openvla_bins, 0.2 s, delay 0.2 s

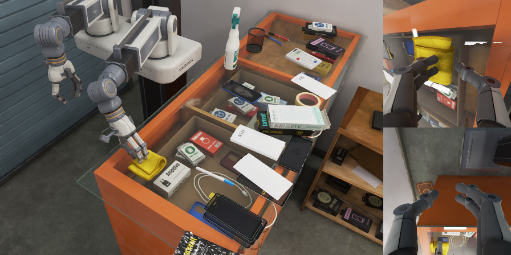R -443 -112 1141, -1 71 70, 50 -61 62, 30, tips 0 -24 145, 12 23 146, -12 23 146. L -179 95 1040, 37 85 38, -67 -4 74, 29, tips 0 23 145, 12 -24 147, -12 -24 147. Camera 825, 1 -71 -70

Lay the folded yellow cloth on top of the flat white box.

128 128 128 128 128 128 60 128 128 128 128 128 128 128 128 128 128 129 128 124 131 125 31 128 125 128 128 131 128 128 131 128
